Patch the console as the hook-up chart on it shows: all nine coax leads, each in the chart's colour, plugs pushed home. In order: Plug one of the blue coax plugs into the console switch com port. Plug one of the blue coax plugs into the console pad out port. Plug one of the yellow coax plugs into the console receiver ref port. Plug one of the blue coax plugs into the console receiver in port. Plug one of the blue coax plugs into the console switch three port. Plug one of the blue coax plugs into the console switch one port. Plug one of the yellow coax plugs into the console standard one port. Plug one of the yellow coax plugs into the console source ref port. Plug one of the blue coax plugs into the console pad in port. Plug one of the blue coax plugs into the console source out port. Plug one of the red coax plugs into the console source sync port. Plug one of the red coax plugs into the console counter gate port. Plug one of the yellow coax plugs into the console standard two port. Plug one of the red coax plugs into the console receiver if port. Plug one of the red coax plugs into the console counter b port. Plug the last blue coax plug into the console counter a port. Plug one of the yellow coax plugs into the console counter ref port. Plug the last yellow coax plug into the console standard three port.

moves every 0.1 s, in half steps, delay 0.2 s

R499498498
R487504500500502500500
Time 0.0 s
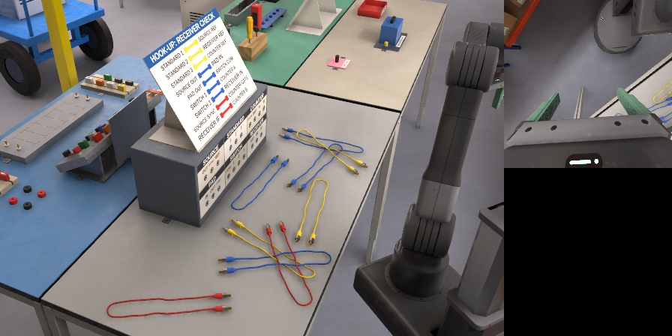C536 R672711607500600500411500455110e623637530

R471510504503506500500
R443520510506510501500
R414532519508516504500
R394540522511520504500
R388544524511522504460
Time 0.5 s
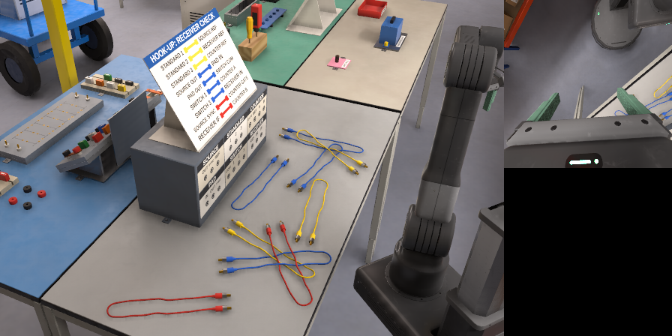C536 R663715608499600503408500460110e621636528

R385544523511522504460
R386544525512522503460
R385544523512522503461
R385544523512522503500
R386544525511522502500
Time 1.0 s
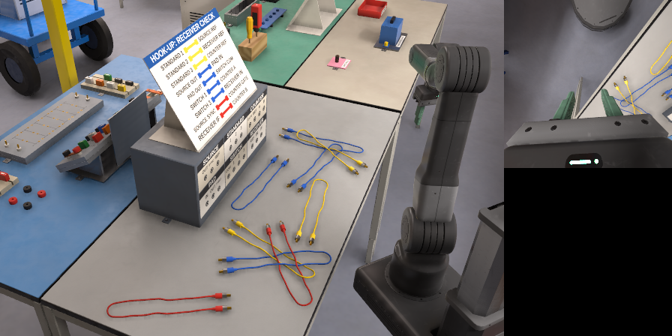C536 R633727615498599513402501480039e615635524

R388544524511522502500
R388544524512522503500
R388544524512522503500
R389544525511522502500
R389544525512522499500
